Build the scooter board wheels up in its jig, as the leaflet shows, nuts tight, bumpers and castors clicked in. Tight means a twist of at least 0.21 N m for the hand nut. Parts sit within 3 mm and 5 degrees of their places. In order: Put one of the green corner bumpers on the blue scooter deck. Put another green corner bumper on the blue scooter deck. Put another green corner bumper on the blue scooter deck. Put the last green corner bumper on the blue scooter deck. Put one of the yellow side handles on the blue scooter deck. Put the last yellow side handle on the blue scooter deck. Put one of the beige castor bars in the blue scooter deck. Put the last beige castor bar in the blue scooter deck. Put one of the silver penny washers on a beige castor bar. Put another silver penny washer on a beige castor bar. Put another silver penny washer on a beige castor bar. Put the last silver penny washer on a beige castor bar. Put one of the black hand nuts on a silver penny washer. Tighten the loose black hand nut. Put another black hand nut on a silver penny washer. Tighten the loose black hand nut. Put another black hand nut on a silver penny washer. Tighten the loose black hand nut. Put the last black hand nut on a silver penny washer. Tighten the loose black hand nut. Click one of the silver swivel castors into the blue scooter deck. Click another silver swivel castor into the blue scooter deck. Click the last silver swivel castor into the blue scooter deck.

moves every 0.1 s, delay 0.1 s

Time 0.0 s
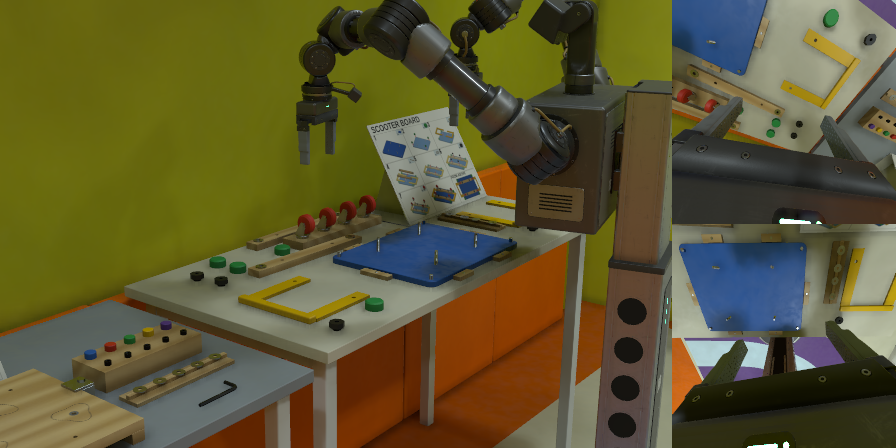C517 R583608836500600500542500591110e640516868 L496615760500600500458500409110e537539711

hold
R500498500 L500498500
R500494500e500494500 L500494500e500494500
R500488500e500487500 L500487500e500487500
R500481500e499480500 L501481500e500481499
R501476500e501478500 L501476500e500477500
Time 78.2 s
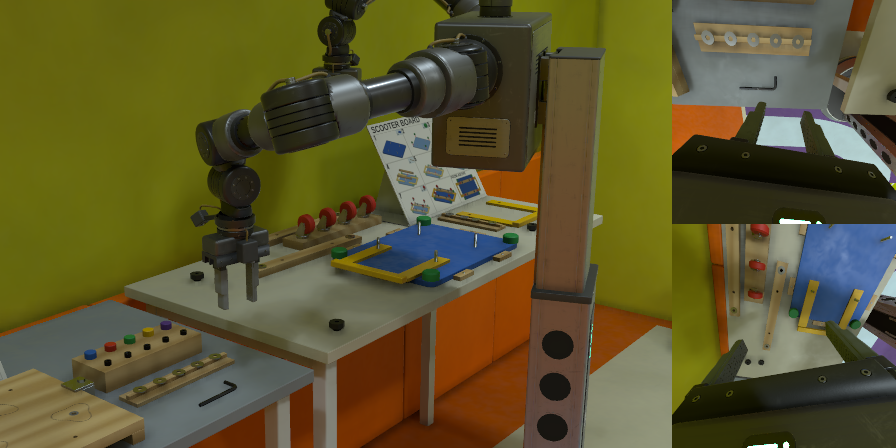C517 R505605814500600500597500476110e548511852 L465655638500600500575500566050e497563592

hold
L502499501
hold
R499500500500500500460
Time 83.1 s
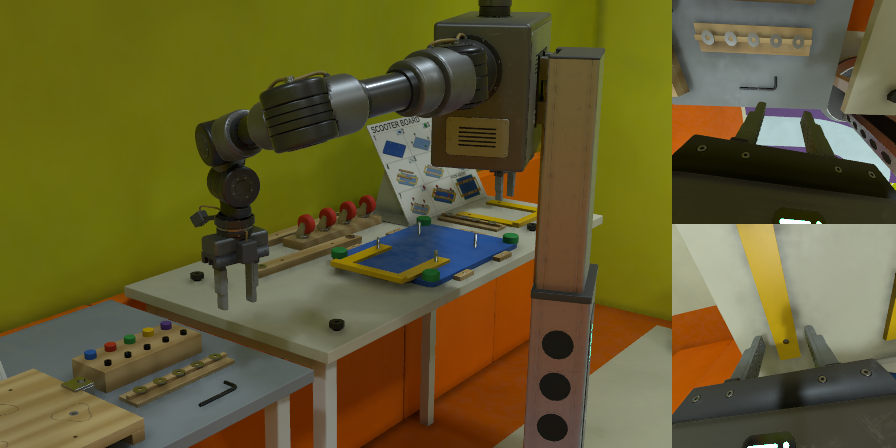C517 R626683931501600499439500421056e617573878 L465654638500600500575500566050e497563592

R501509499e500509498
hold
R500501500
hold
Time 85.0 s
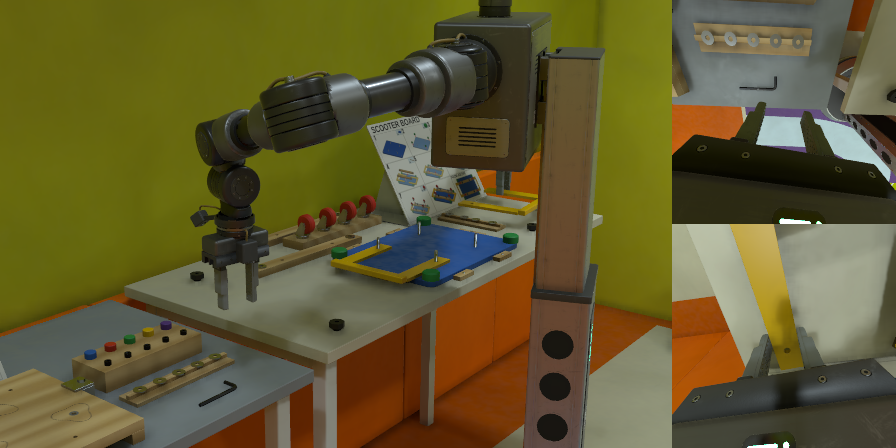C517 R622673925500600502452501412035e631559876 L466654638500600500575500566050e497563592

R463480448499470499500
R460486447499468500500
R460490446498466500500
R461493446498465500500
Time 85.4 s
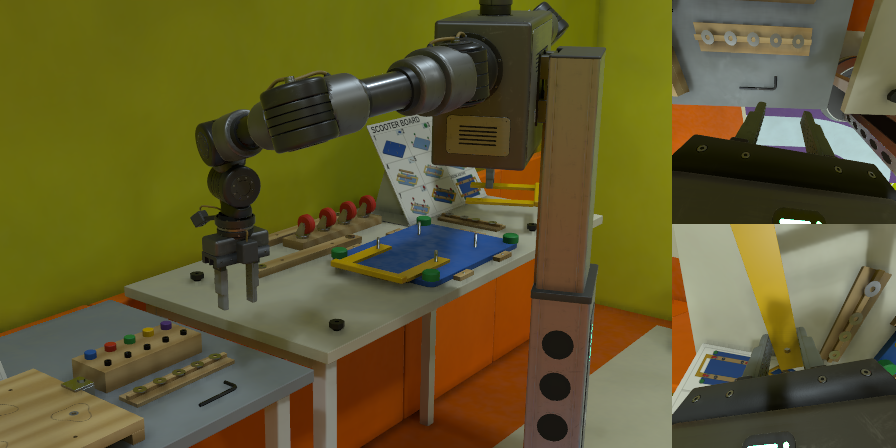C517 R608665904500600501492501400035e638550872 L466654638500600500575500566050e497562592

R461495445499464500500
R461496445499466500500e494506503
R461497445499466500500
R460498446499468500500
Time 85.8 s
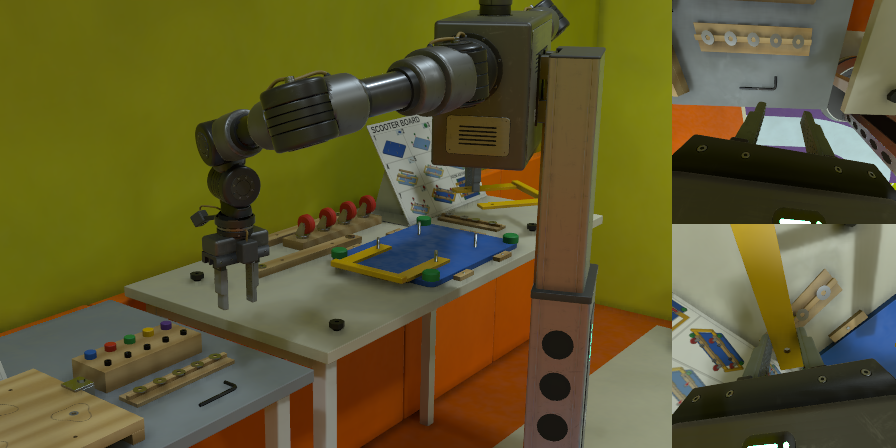C517 R593664882500600501541501409035e636552873 L466654638500600500575500566050e497563592

R461500446499471499500
R462503446499474499500
R463504448499478499500
R467506454499484500500
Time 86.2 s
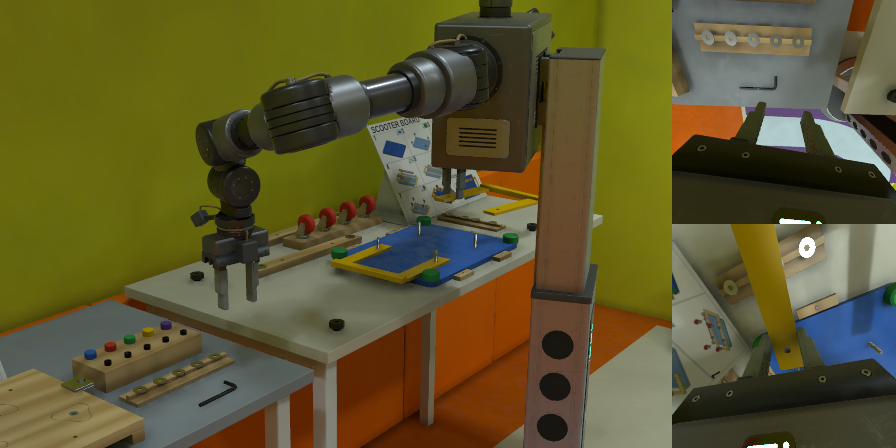C517 R578664861500600500573501432035e623560878 L466654638500600500575500566050e497563592

R471509460500492500500
R479512470500497499500
R487514481
R494512491
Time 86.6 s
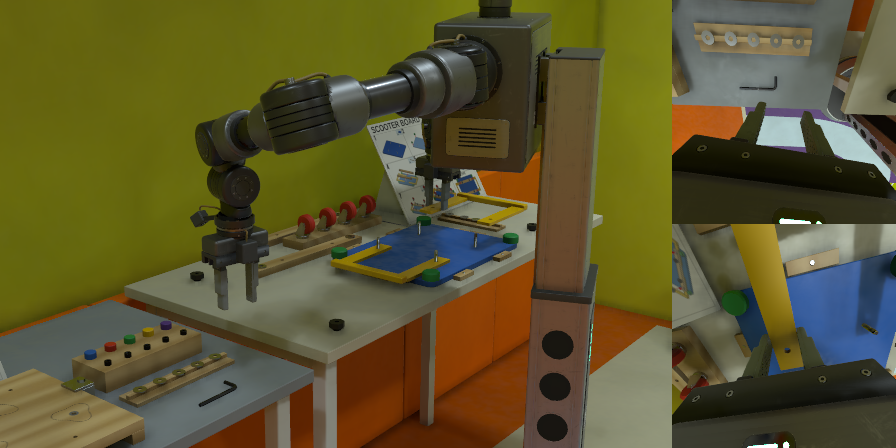C517 R568668846500600500580500440036e609570880 L466654638500600500575500566050e497563592

R499508497
R500504499
hold
hold
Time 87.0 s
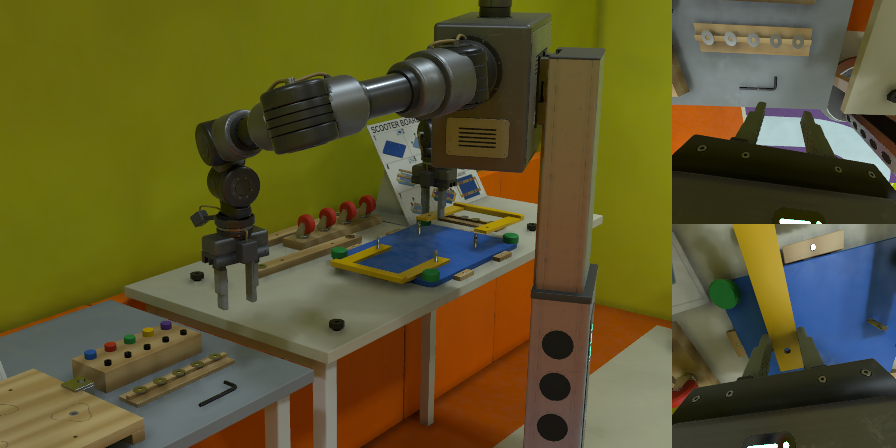C517 R567671845500600500580500440035e608572880 L466654638500600500575500566050e497563592

hold
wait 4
R499499500
R497500501501500498500
R495500502
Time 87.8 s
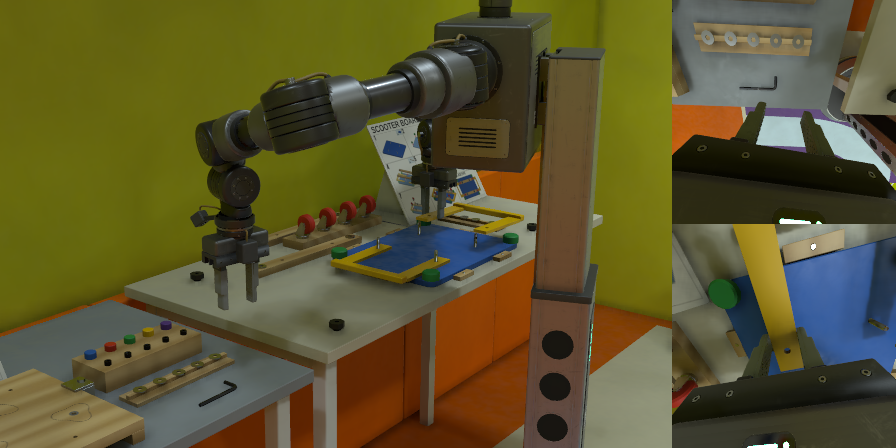C517 R567671845500600500580500440035e607572880 L466654638500600500575500566050e497563592

R494500502e491500501
R495500502501501499500
R495500502
R495500502501500498500
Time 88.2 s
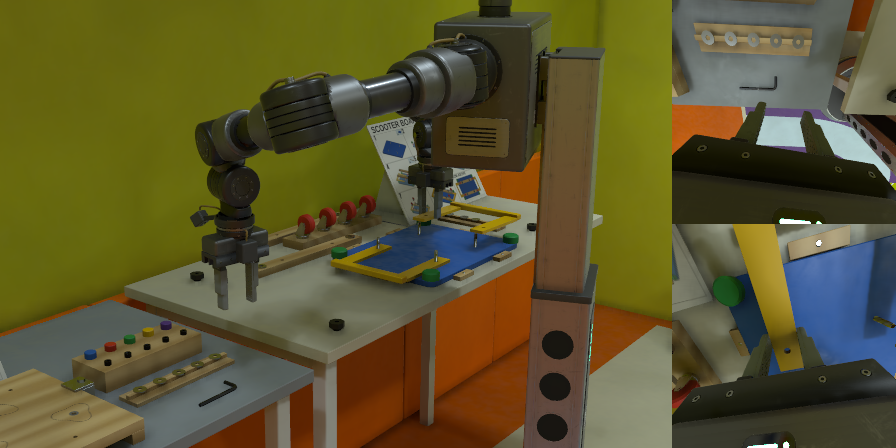C517 R565671846501600501580500440035e604572880 L466654638500600500575500566050e497563592

R494500502
R494500502501500498500
R495501502
R495501502
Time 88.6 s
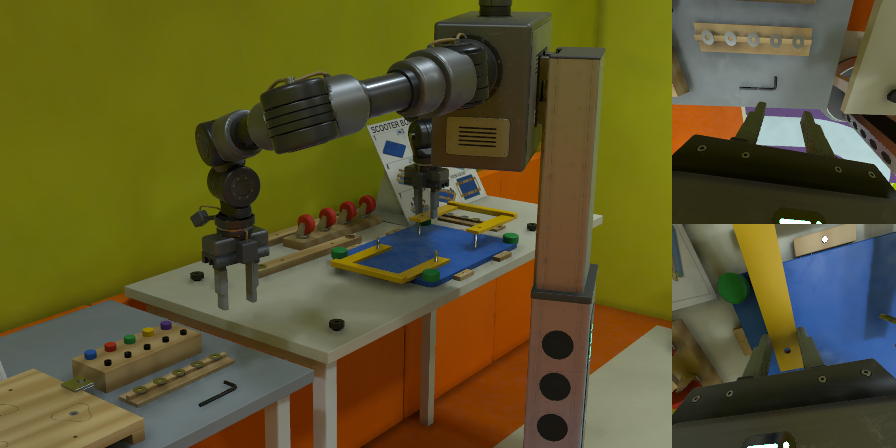C517 R562672846503600502580499439035e601574880 L466654638500600500575500566050e497563592

R496503502
R498504501
R500506500
R500506500
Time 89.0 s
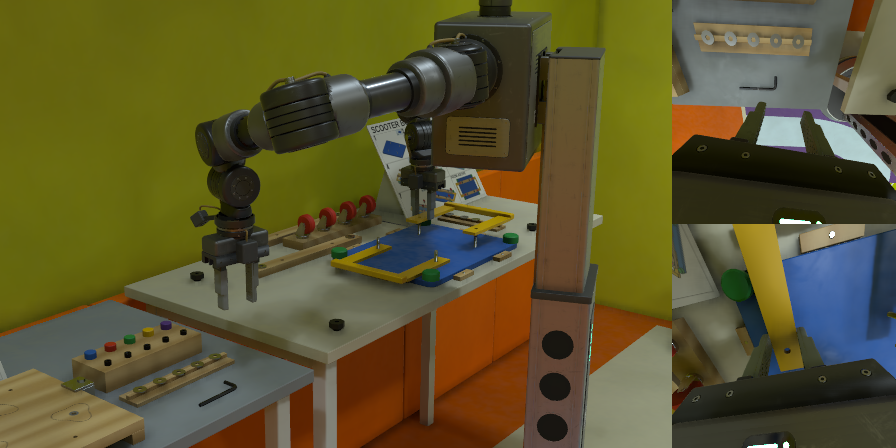C517 R561673847503600502580499439035e600575880 L466654638500600500575500566050e497563592

R500506500
R501506500
R501505499
R500505499
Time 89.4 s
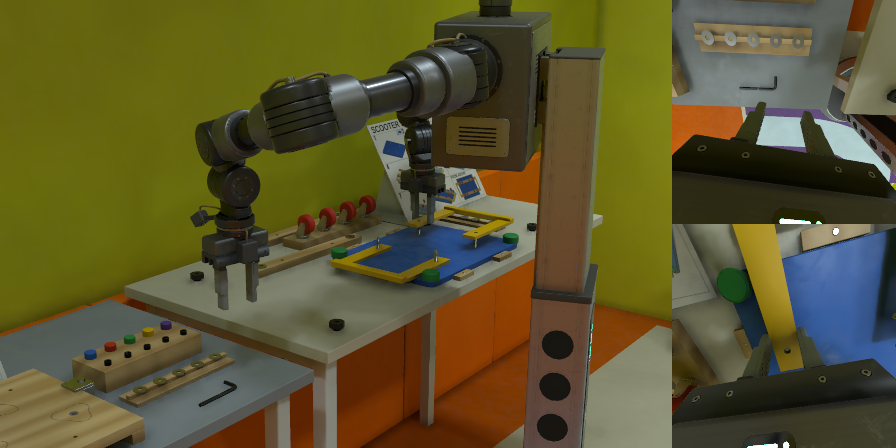C517 R561676847503600502580499439035e599576879 L466654638500600500575500566050e497563592

R500505500
R500506500
R500506500
R500506500
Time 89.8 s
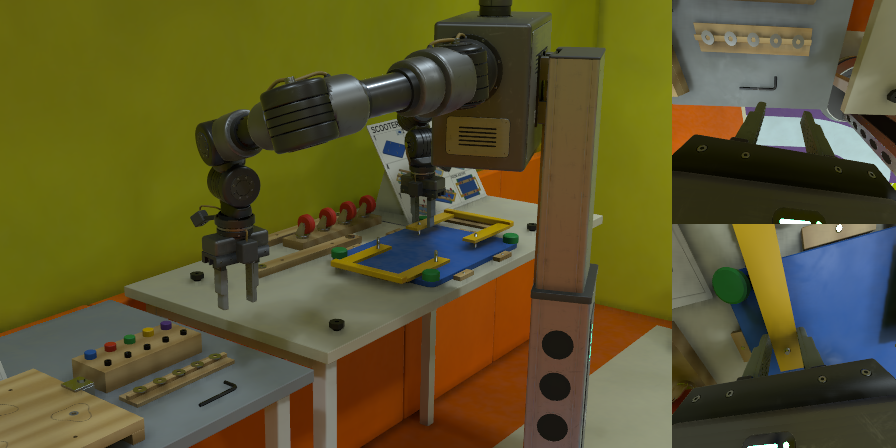C517 R561678847503600502580499439035e599577879 L466654638500600500575500566050e497563592

R501505500
R501505499
R500506500
R500506500
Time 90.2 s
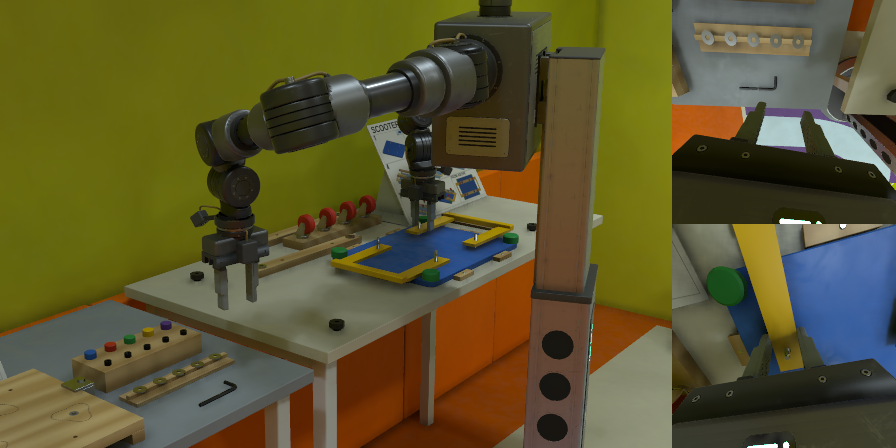C517 R561681847503600502580499439035e598578879 L466654638500600500575500566050e497563592

R500505500
R501503500
hold
R500499500
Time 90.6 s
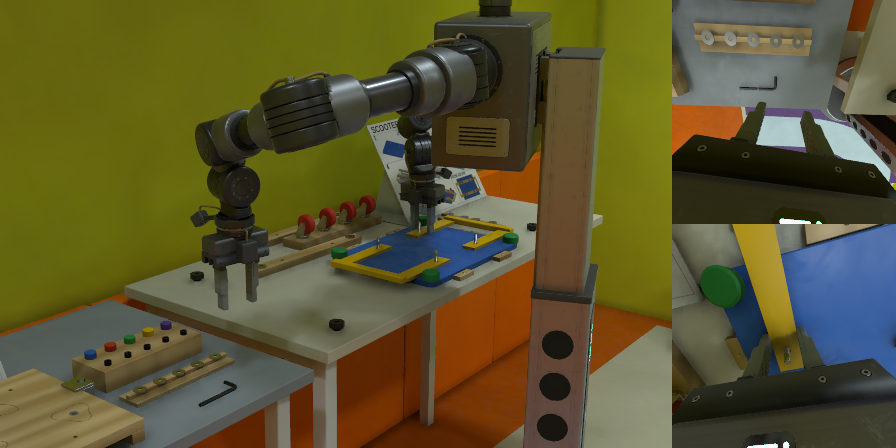C517 R561683847504600503579499439035e598579879 L466654638500600500575500566050e497563592

hold
hold
hold
hold
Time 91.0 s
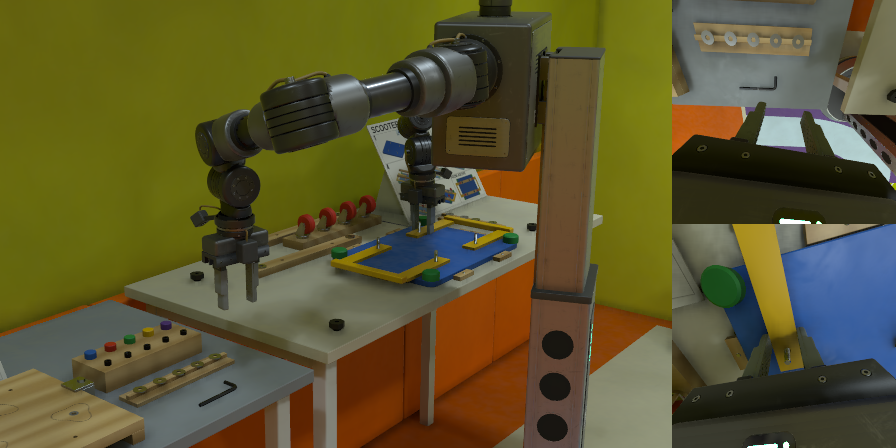C517 R561682847503600502580499439035e598579879 L466654638500600500575500566050e497563592

hold
R500500500500500500516
hold
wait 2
R500499500
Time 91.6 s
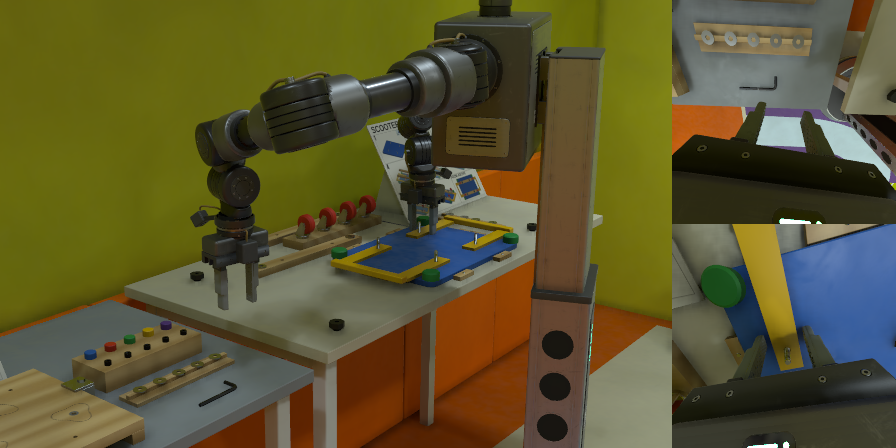C517 R561682847503600502580499439051e598579879 L466654638500600500575500566050e497563592

R500492500
R500482500
R495470500
R488461501
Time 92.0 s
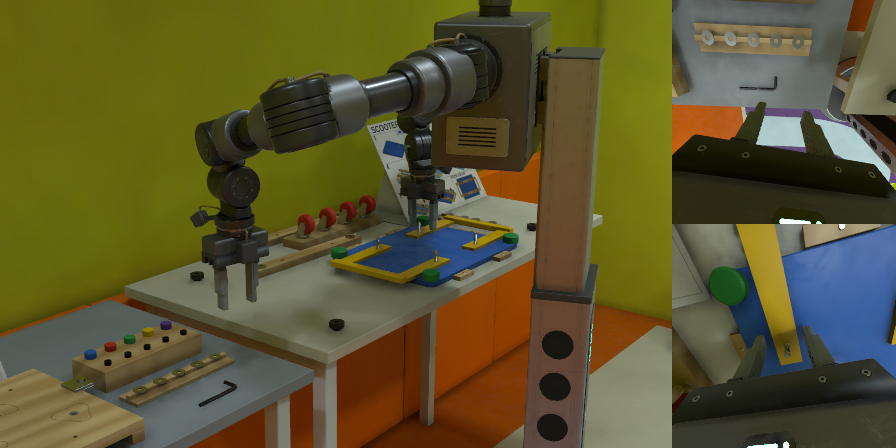C517 R560676847503600502580499439051e599576879 L466654638500600500575500566050e497563592

R472459504499500500500
R456462507e473489502
R443471508499501501500e457485500
R438480509e449481498
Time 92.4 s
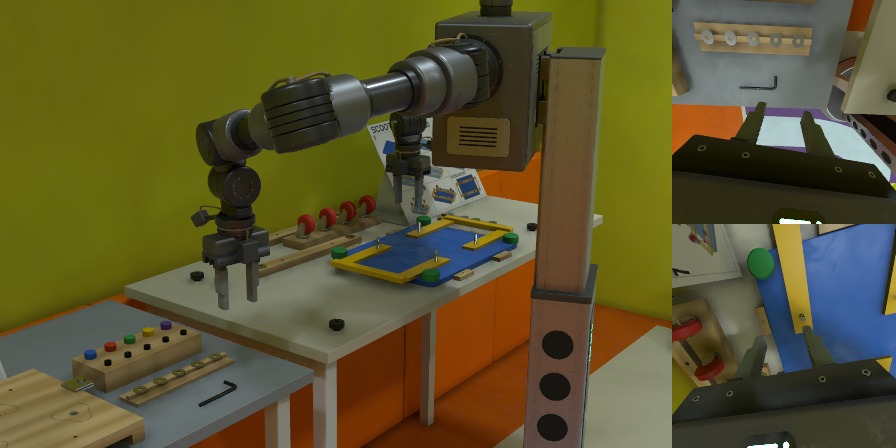C517 R545661849502600501579499439051e590571880 L466654638500600500575500566050e497563592

R435486510e444481494
R434489510e444485490
R435493510500500501500e447486487
R435497510e447490483
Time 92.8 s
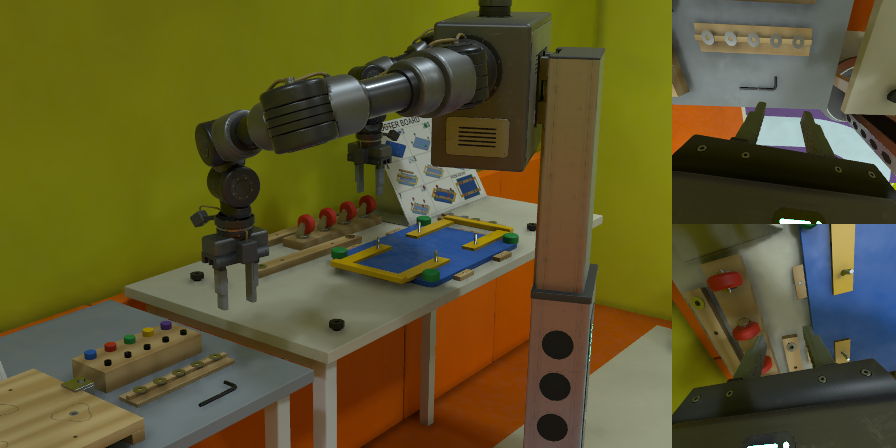C517 R519657852502600501579499439051e568564876 L466654638500600500575500566050e497563592

R434500510e449497479
R434504510500499501500e449503475
R438511509e451507471
R443518508500500502500e450510468
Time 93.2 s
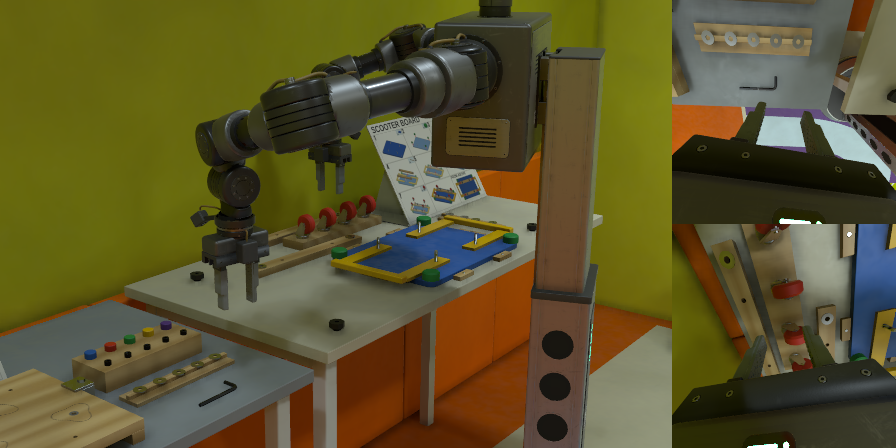C517 R494658856501600500579499439051e547565866 L466654638500600500575500566050e497563592

R456525506e458517469
R470530505500500501500
R484530503
R493523502
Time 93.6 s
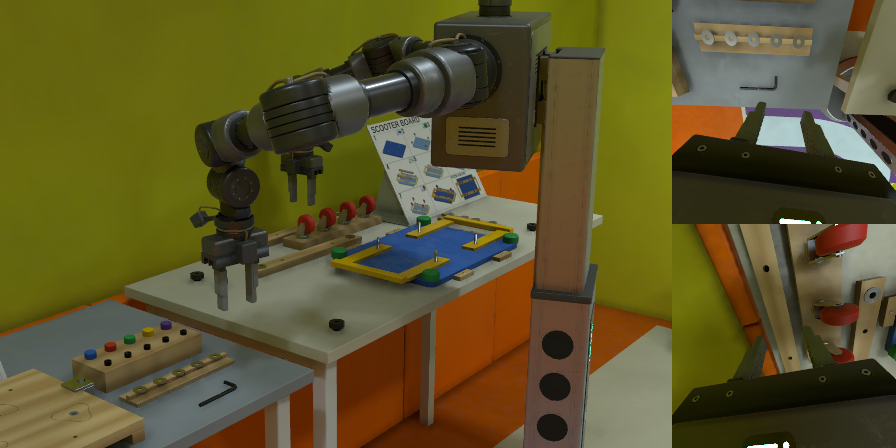C517 R479669857500600499579499439051e534571854 L465655638500600500575500566050e497563592

R499515500
R501509500
hold
hold
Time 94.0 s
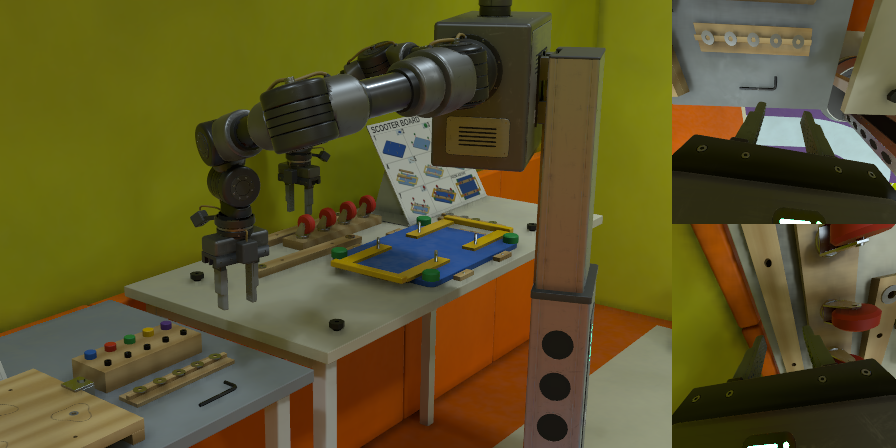C517 R479673857500600500579500439051e533574852 L466654638500600500575500566050e497563592

hold
R501513500500500500495
R500525500500501500500
R500530500
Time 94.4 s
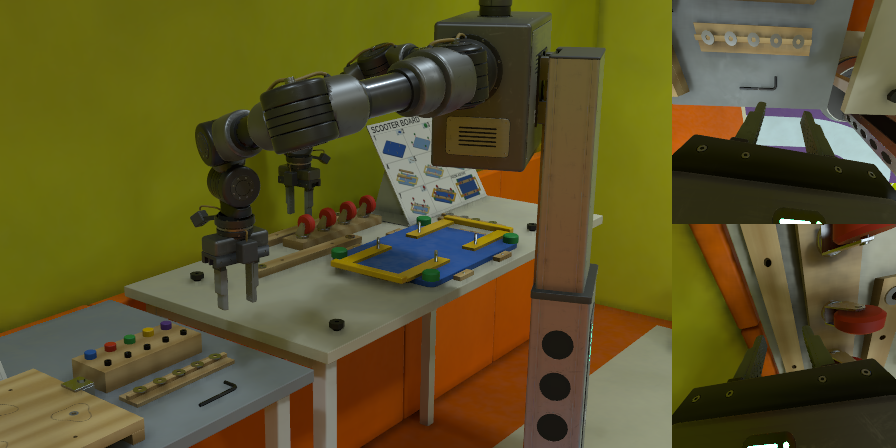C517 R479678857500600500579500439046e532578850 L466654638500600500575500566050e497563592

R499525500
R500518500
R501511500
R500504500
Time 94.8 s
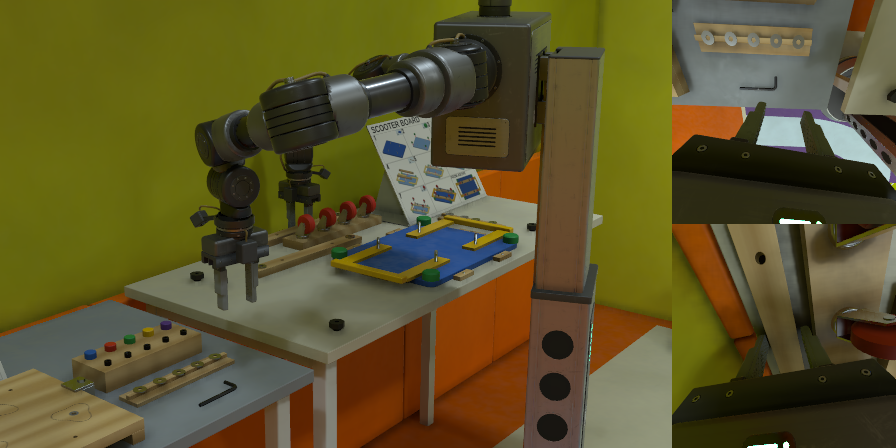C517 R479685857500600500579500438046e530583846 L465654638500600500575500566050e497563592

hold
hold
R500500500500500500481
hold
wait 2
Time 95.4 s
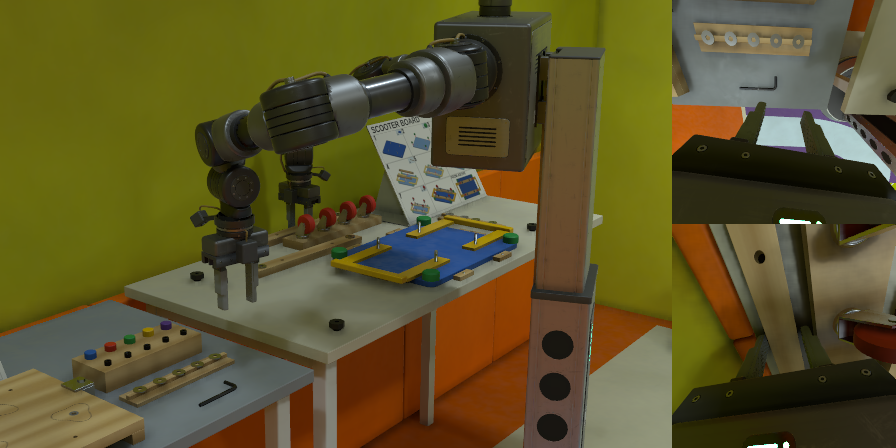C517 R479686857500600500579500438041e530583846 L466654638500600500575500566050e497563592

hold
hold
R501498500
R501491500
R501481500
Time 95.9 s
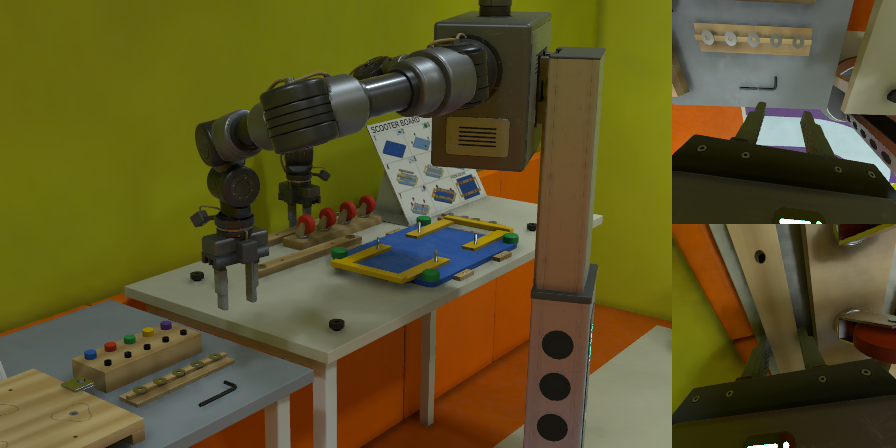C517 R479685857500600500579500438037e531583847 L466654638500600500575500566050e497563592

R501466499500499500500
R505455495500497500500
R514450487500495500500
R526453477500493500500
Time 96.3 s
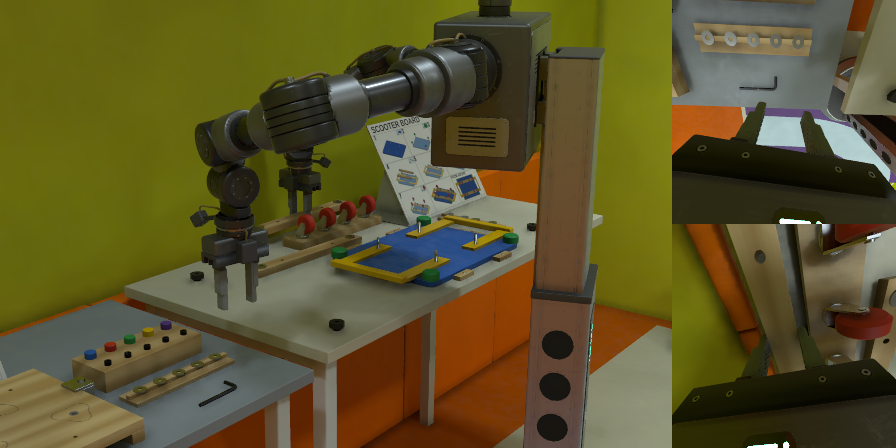C517 R480672856500600500580500440037e536571856 L465654638500600500575500566050e497563592

R539463469499492500500
R549475465499492499500
R555486466499495499500
R558493469
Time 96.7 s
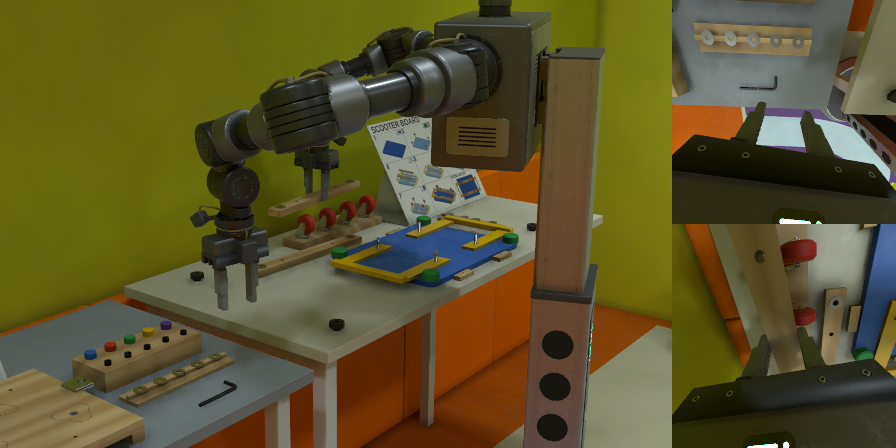C517 R497659845499600500586501449037e549565867 L466654638500600500575500566050e497563592

R561498475499502499500
R564503480499505499500
R564509486500507499500e536504515
R561514491500508500500
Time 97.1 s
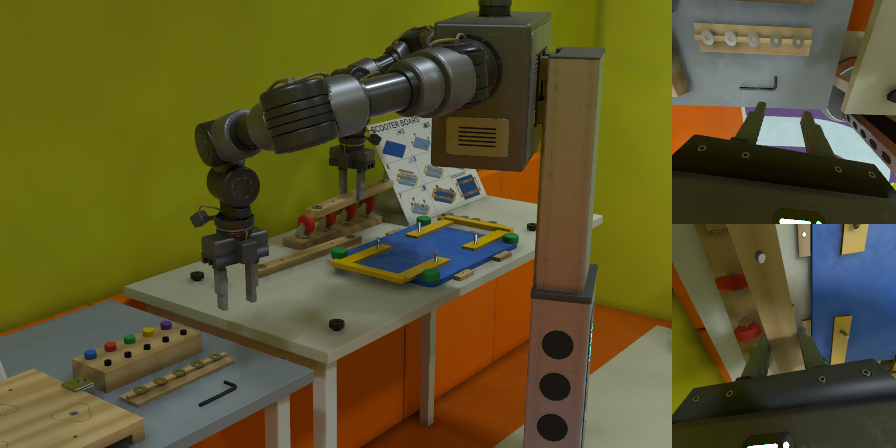C517 R521658836500600500584500446037e564566874 L465654638500600500575500566050e497563592

R549518496499506500500
R538522500499504499500
R523522501
R512518501500501500500
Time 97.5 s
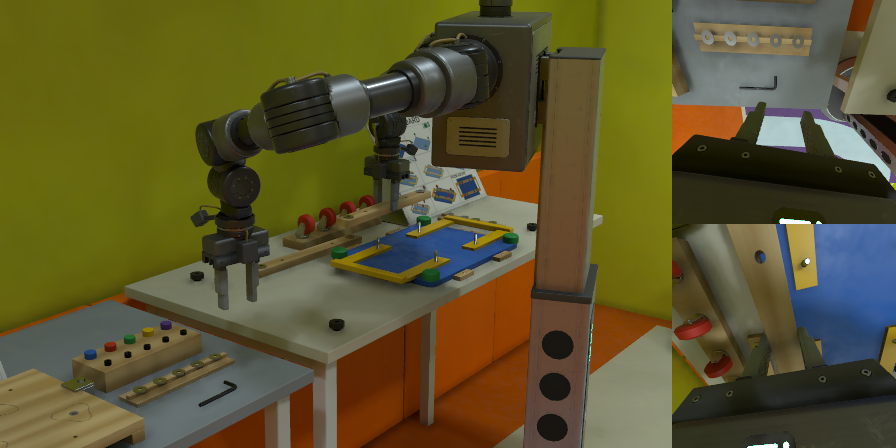C517 R539666835500600500580500440037e574571877 L466654638500600500575500566050e497563592

R504512500
R501506500
R501502500
hold
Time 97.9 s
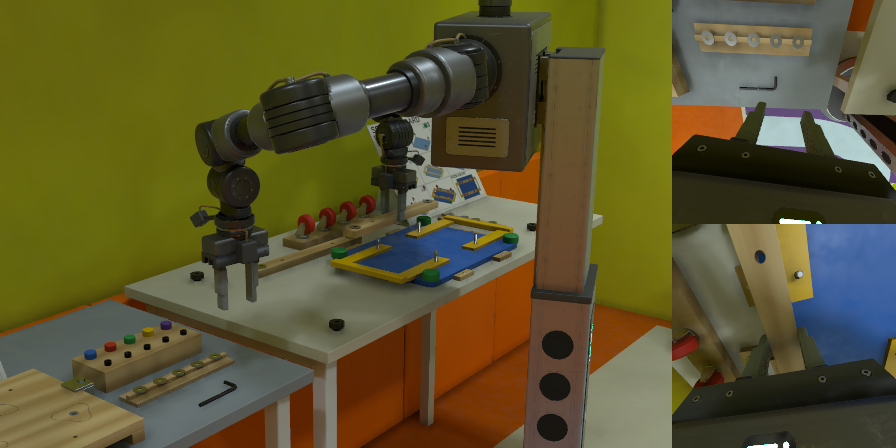C517 R541670835500600500579500439037e575572877 L466654638500600500575500566050e497563592

hold
hold
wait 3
R500499499
R501499496
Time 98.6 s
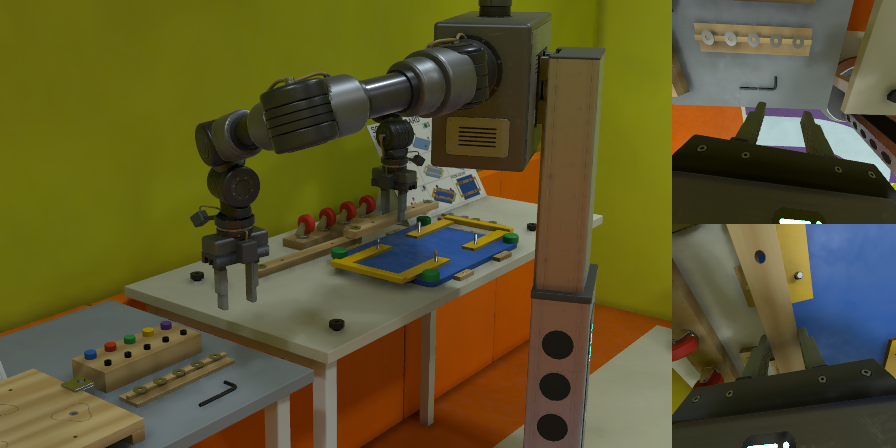C517 R541671835500600500579500439037e575573877 L466654638500600500575500566050e497563592

R502500494
R502500494
R502500494
R502499494500501500500
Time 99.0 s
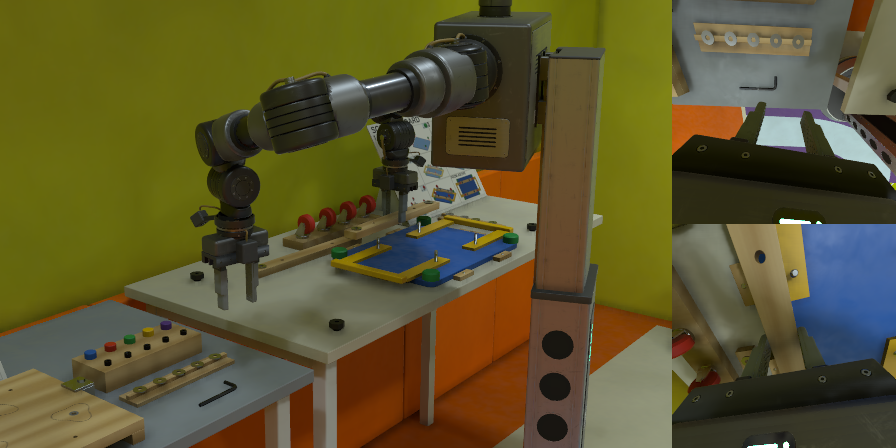C517 R541671833500600500579500439037e574573876 L466654638500600500575500566050e497563592

R502500494
R502500494
R502500494
R502499494
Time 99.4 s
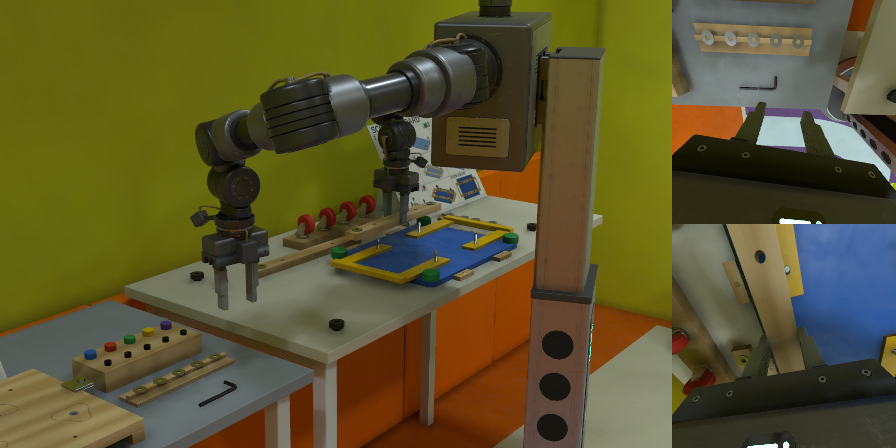C517 R542671831500600500579500439037e573574876 L466654638500600500575500566050e497563592

R502500494
R503500494
R503500493
R502499493
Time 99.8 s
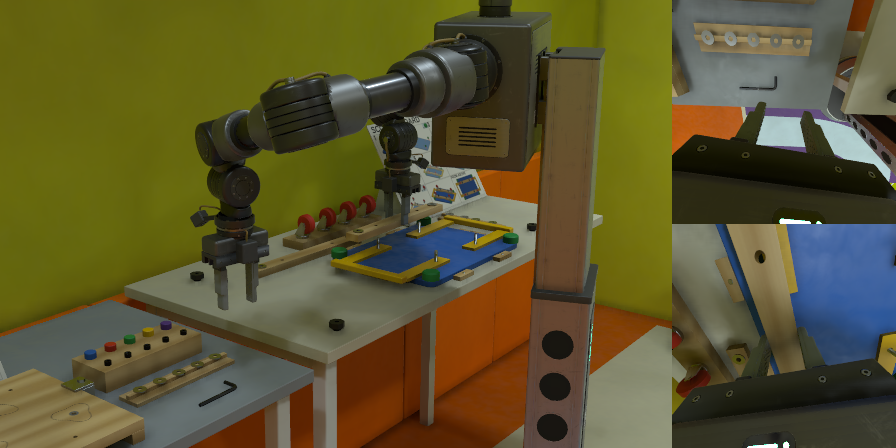C517 R543671829500600500579500438037e572575875 L466654638500600500575500566050e497563592

R502500494
R502501494
R502502494
R501502496500500499500
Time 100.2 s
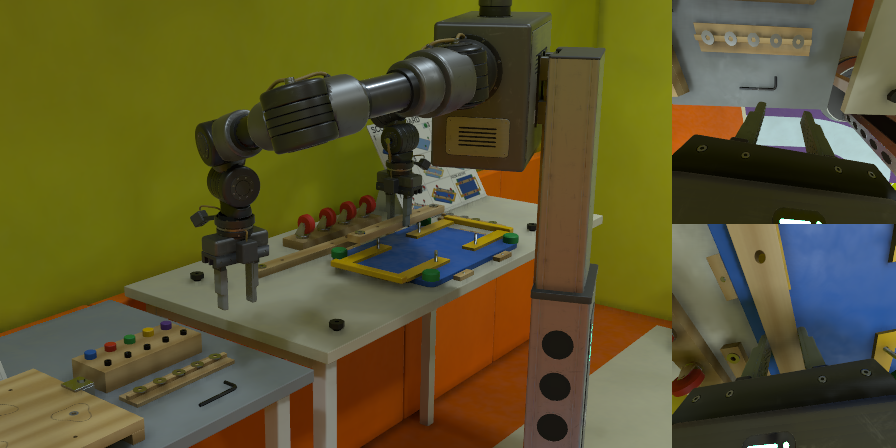C517 R544671826500600500579500438037e570576875 L466654638500600500575500566050e497563592

R501504498
R500505499
R500506500
R500506500
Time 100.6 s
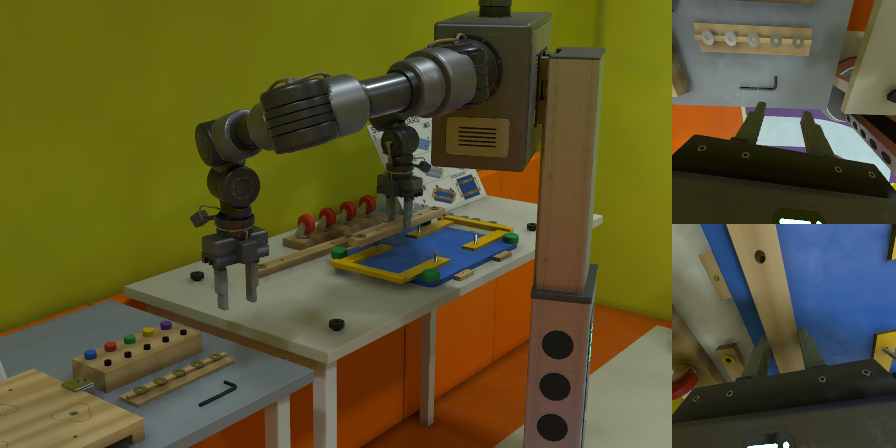C517 R544673825501600500579499438037e569577874 L466654638500600500575500566050e497563592

R501506500
R500505500
R500505500
R500505500
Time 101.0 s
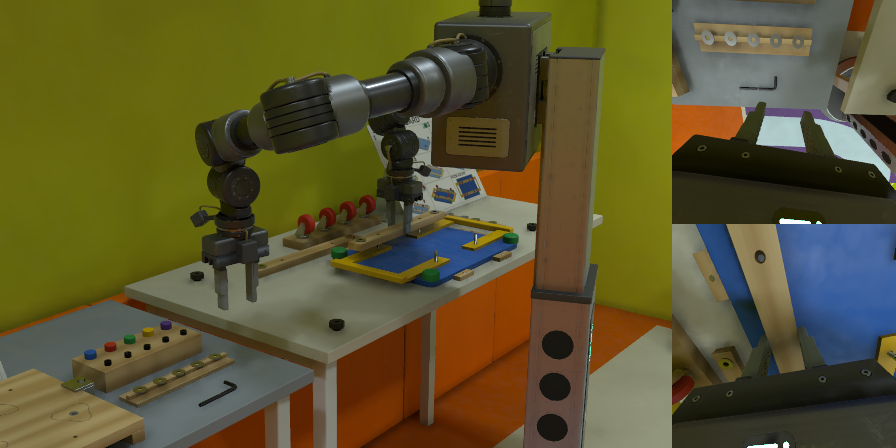C517 R544676825500600500579499438037e569579874 L466654638500600500575500566050e497563592

R501506500
R500505500
R500505500
R500505500
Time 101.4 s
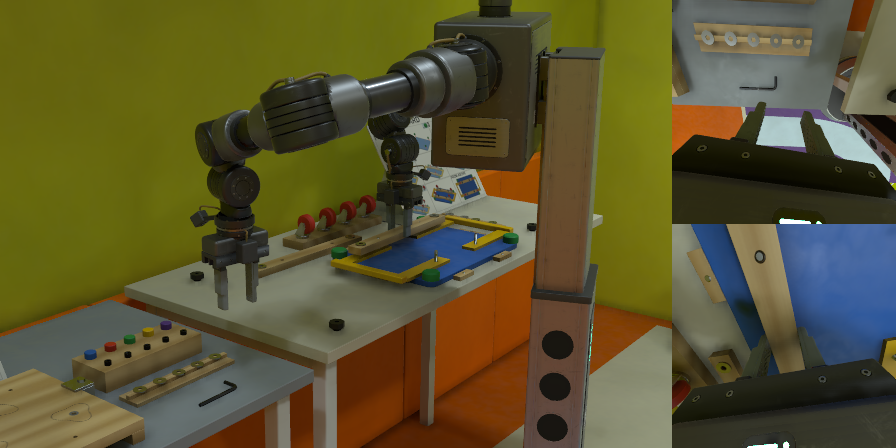C517 R544678825500600500579499438037e569580873 L466654638500600500575500566050e497563592

R500505500
R500503500
hold
hold
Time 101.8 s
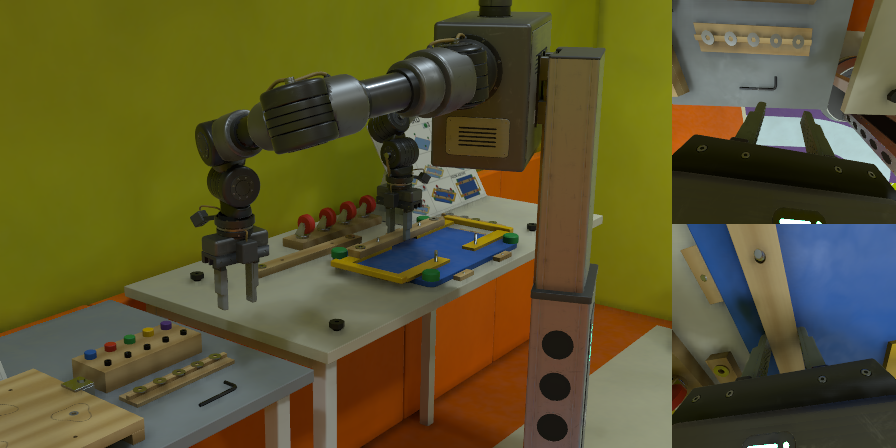C517 R544680825500600500579500438037e569581873 L466654638500600500575500566050e497563592

R501500500500500500521
hold
hold
hold
hold
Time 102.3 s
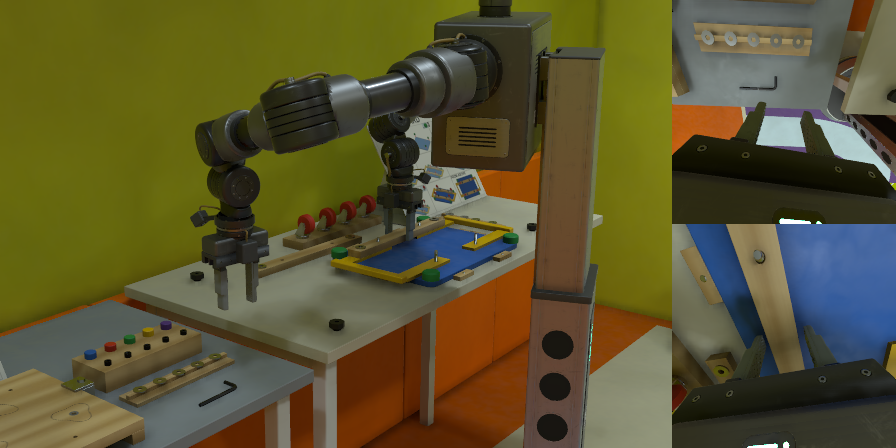C517 R544680825500600500579500439058e570581873 L466654638500600500575500566050e497563592

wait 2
R500494500
R499486500e497489502
R491479497
R480476493
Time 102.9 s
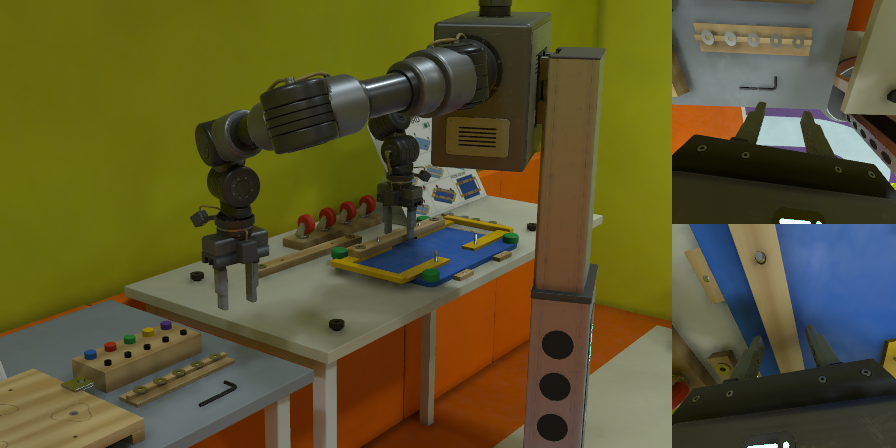C517 R544677825500600500579500438058e568578874 L466654638500600500575500566050e497563592

R465478488500501500500
R453483483
R446488481
R444491480501501500500
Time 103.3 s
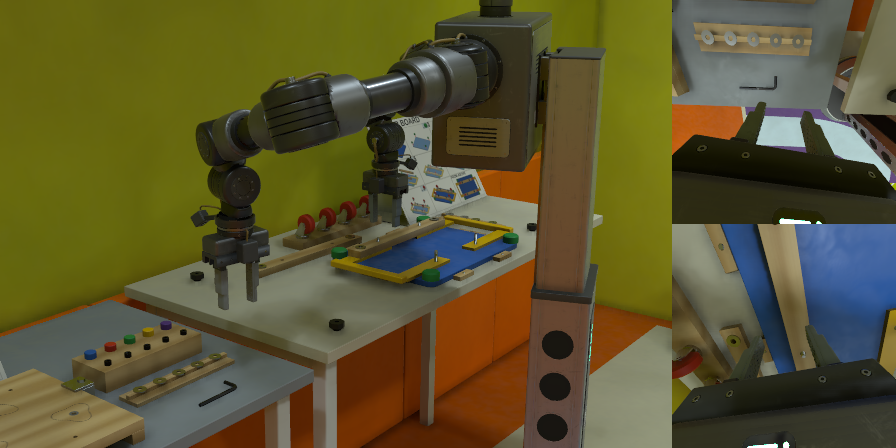C517 R530669820500600499578500438058e553574868 L466654638500600500575500566050e497563592

R443493480
R444495481500501500500
R445498481e461496470
R447501482e463497468
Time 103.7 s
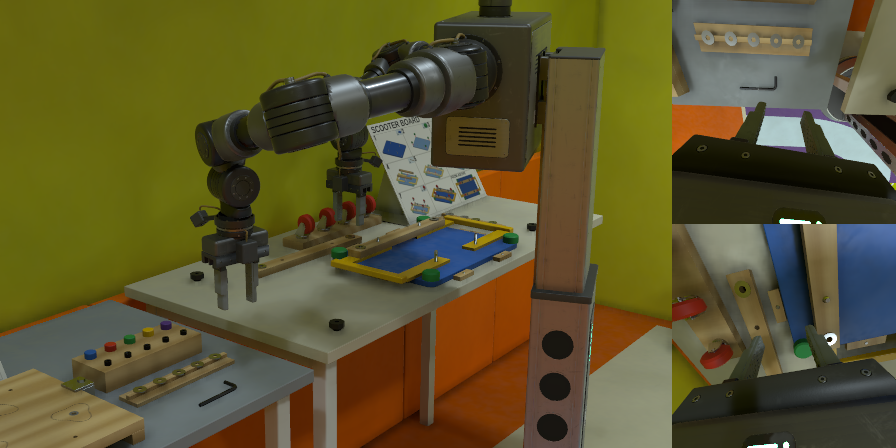C517 R507666812500600500577499437058e536573856 L466654638500600500575500566050e497563592

R453505484
R461509487
R475513491
R486514495
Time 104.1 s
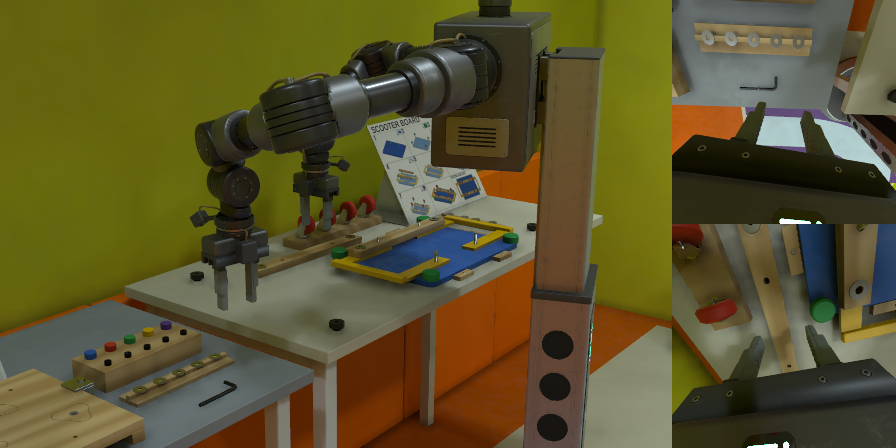C517 R490669805501600500577499437058e526575845 L465655638500600500575500566050e497563592

R494512498
R498508500
hold
hold
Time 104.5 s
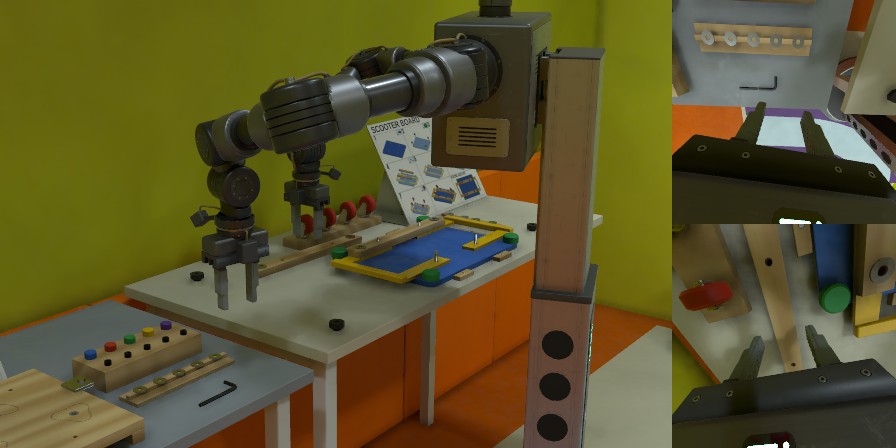C517 R487673804501600500577499437058e525577843 L466654638500600500575500566050e497563592

hold
R500512500500501500500
R500524501
R501529501500501500500
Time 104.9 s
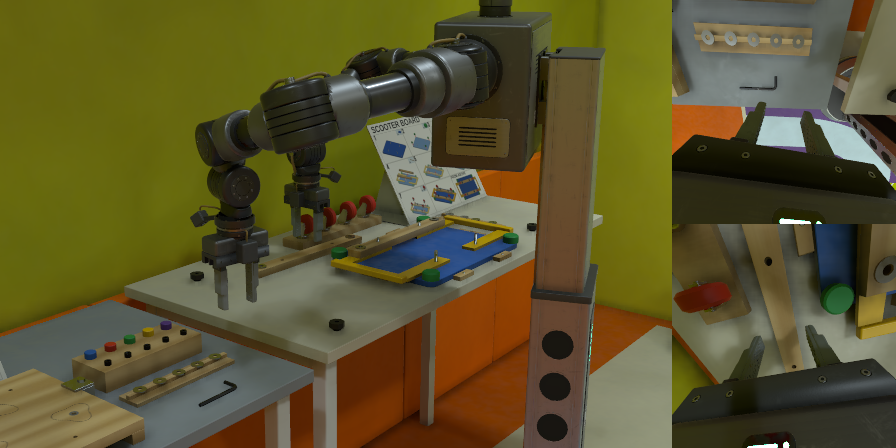C517 R487676804500600500577499436058e525578843 L466654638500600500575500566050e497563592

R501525501
R501518500
R500511500
hold
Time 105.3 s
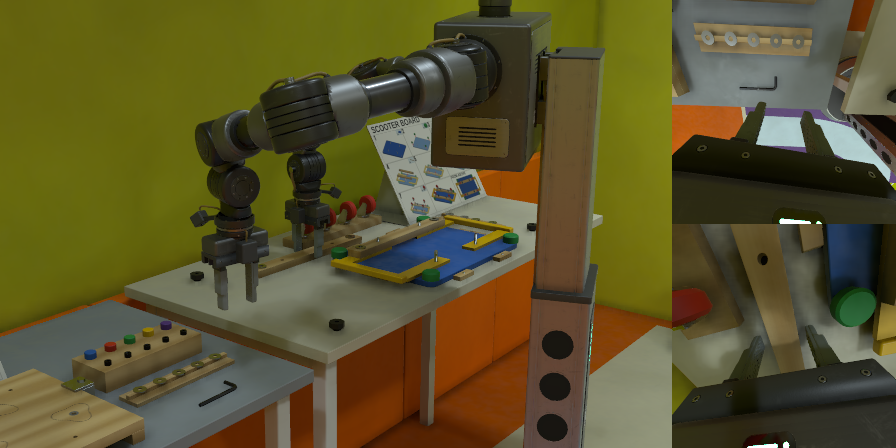C517 R487685805500600500576500436058e526585840 L466654638500600500575500566050e497563592

hold
R500500500
hold
hold
R500500500500500500469
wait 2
